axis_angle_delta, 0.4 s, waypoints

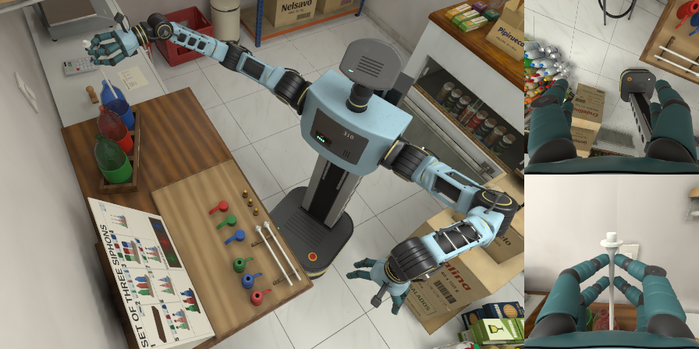R 498 -686 446, 96 -27 -10, -27 -96 0, 3, tips 19 -9 131, 19 10 131, -19 9 131, -19 -10 131. L 465 346 290, 0 0 -100, 0 -100 0, 112, tips 19 66 131, 19 -66 131, -19 -66 131, -19 66 131. Base. Camera 867 230 1165, -45 -31 -84, -64 76 7

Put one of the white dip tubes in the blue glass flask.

right position: -4.0 -8.2 1.4; rotation: -0.21 -0.74 0.64 7.6; gripper: 0.0; thumb: 0.0 0.8 -0.3; index: 0.0 -1.4 -0.7; middle: 0.0 -1.4 -0.7; ring: 0.0 1.4 -0.7
left position: 0.0 0.0 0.0
base: 0.0 0.0 0.0
